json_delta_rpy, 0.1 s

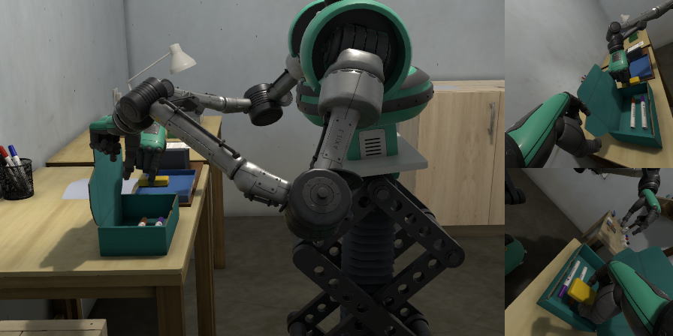R 469 -79 112, 14 5 -99, -2 100 4, 19, tips 15 22 125, 15 66 126, 7 45 66, -10 42 59, -21 41 53. L 486 166 217, 19 -28 -94, -54 77 -34, 30, tips 15 -15 125, 16 -78 125, 6 -44 74, -10 -40 66, -22 -39 59. Base. Camera 223 1298 520, 1 -96 -27, -100 0 -2

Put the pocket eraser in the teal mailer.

{"right": {"position": {"x": 1.8, "y": 16.4, "z": -12.3}, "grip": 0.04, "thumb": {"thumb_x": 0.1, "thumb_y": 1.1, "thumb_z": 0.0}, "index": {"index_x": 0.0, "index_y": -1.0, "index_z": 0.0}, "middle": {"middle_x": 0.0, "middle_y": 0.0, "middle_z": -1.0}, "ring": {"ring_x": 0.2, "ring_y": 0.1, "ring_z": -1.0}, "little": {"little_x": 0.0, "little_y": 1.0, "little_z": -1.0}}}
